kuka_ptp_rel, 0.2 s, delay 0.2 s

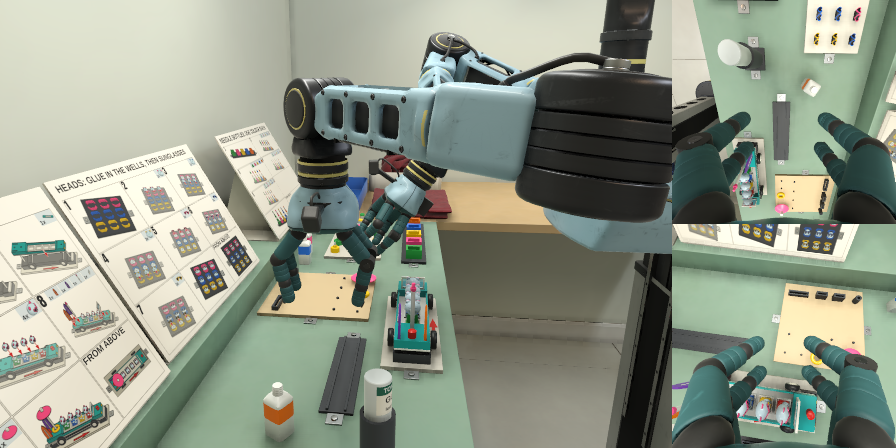R joints 122 30 -125 136 -123 63 16, 426 -68 163, 59 9 -81, 16 -99 1, 40, tips 18 -28 131, 19 28 131, -19 28 131, -19 -28 131. L joints 104 61 -97 109 -82 92 48, 453 259 202, 0 0 -100, 100 2 0, 69, tips 19 43 131, 19 -43 131, -19 -43 131, -19 43 131. Torso joints 667. Base. Camera 345 814 450, 16 -95 -28, -99 -16 -1

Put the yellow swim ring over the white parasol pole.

R: PTP_REL {A1 -1.15, A2 -0.76, A3 -0.64, A4 -0.99, A5 -0.43, A6 5.13, A7 6.39}
L: GRIP(69.5)
